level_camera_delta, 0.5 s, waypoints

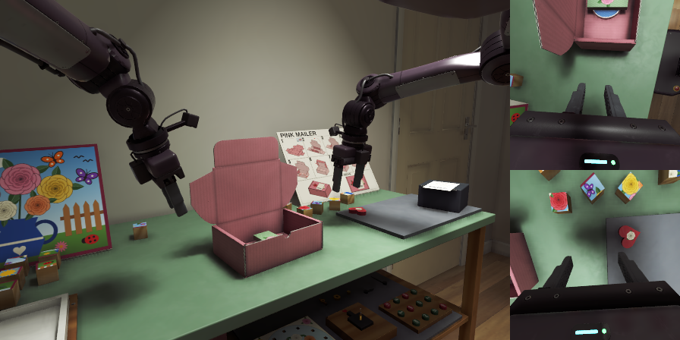R 262 204 857, -9 99 15, 86 0 52, 75. L -159 163 566, 19 93 32, 55 17 -82, 31. Base. Camera 323, -1 17 99, 100 3 0

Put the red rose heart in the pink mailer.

R557529566500502500501 L500500500 B500500500
